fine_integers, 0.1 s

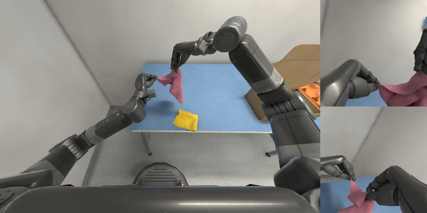R 514 -69 1098, 12 25 -96, 71 66 26, 0, tips 17 42 125, 25 52 126, 4 48 126, -13 47 122, -28 49 110. L 521 27 1023, 71 -58 -41, -70 -50 -51, 0, tips 13 -49 124, 22 -51 126, 4 -49 125, -13 -47 122, -27 -49 110. Base. Head 0 52. Camera 85 -1 1380, 59 0 -81, 0 -100 0
51403,-6894,109756,12231,28533,4426,0,1658,4247,12534,2530,5213,12621,392,4799,12553,-1258,4657,12186,-2806,4859,10957,52142,2676,102347,20824,-15390,16824,0,1321,-4874,12361,2236,-5071,12583,406,-4863,12537,-1263,-4712,12201,-2723,-4884,10958,0,0,0,-9,9013

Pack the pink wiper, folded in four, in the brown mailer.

51312,-6773,109553,12157,28639,4816,0,1730,6690,11512,2010,3741,11991,469,4116,12185,-1257,4648,12184,-2798,4855,10957,51876,3642,104137,20163,-17718,16230,0,2079,-8793,9851,1755,-2365,11107,478,-3587,11796,-1263,-4706,12202,-2716,-4880,10958,9,2,0,-8,9007
